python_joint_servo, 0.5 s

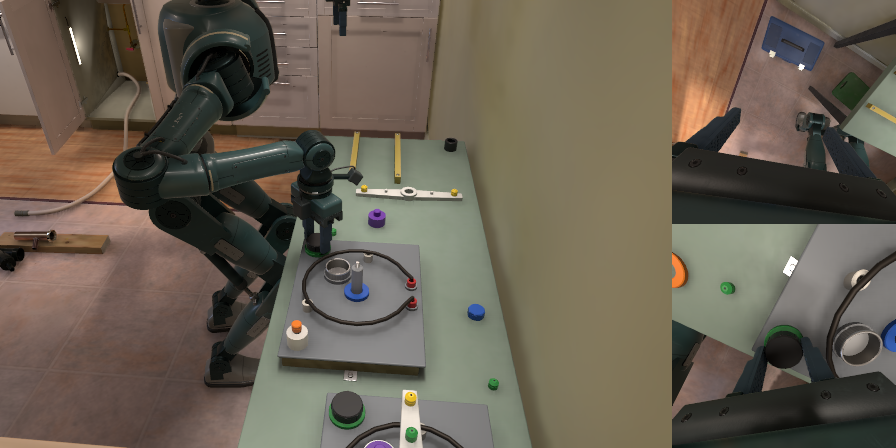R joints 109 122 -117 136 -104 90 167, 204 -437 63, 0 0 -100, 48 -88 0, 45. L joints -17 113 25 106 113 -89 25, 387 402 249, 0 0 -100, 0 -100 0, 110. Torso joints 279. Base. Camera 109 -1303 741, 12 80 -59, 99 -15 0
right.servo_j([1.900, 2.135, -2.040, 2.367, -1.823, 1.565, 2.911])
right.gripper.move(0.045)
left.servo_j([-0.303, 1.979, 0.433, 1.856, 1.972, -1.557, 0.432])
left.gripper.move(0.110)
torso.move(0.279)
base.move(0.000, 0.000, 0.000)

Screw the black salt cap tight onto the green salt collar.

right.servo_j([1.899, 2.134, -2.038, 2.365, -1.822, 1.565, 2.913])
right.gripper.move(0.060)
